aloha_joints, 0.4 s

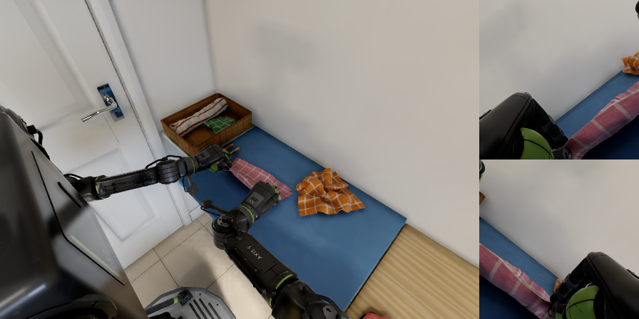R joints 49 19 -100 97 -31 -75 102, 496 21 51, 61 10 -79, 78 13 61, 0, tips 12 38 125, 17 52 126, 4 51 126, -13 47 122, -27 49 109. L joints -7 29 -21 109 -26 -26 53, 492 206 52, 61 -7 -79, -79 8 -61, 0, tips 15 -33 123, 17 -47 124, 3 -46 125, -12 -47 122, -28 -49 109. Torso joints 477. Base. Camera 162 -265 669, 44 54 -72, 75 -66 -4
[-0.114, 0.511, -0.362, 1.909, -0.449, -0.461, 0.922, 0.00, 0.015, -0.033, 0.123, 0.017, -0.047, 0.124, 0.003, -0.046, 0.125, -0.012, -0.047, 0.122, -0.028, -0.049, 0.109, 0.854, 0.335, -1.738, 1.693, -0.543, -1.304, 1.781, 0.00, 0.012, 0.038, 0.125, 0.017, 0.052, 0.126, 0.004, 0.051, 0.126, -0.013, 0.047, 0.122, -0.027, 0.049, 0.109, 0.477, 0.000, 0.000, 0.000]

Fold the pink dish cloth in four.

[-0.213, 0.471, -0.316, 1.921, -0.529, -0.401, 0.940, 0.00, 0.017, -0.053, 0.116, 0.020, -0.036, 0.119, 0.004, -0.041, 0.122, -0.012, -0.048, 0.122, -0.028, -0.050, 0.109, 0.806, 0.335, -1.769, 1.708, -0.597, -1.347, 1.802, 0.00, 0.017, 0.065, 0.115, 0.020, 0.037, 0.120, 0.005, 0.045, 0.122, -0.013, 0.047, 0.122, -0.027, 0.048, 0.109, 0.476, 0.000, 0.000, 0.000]
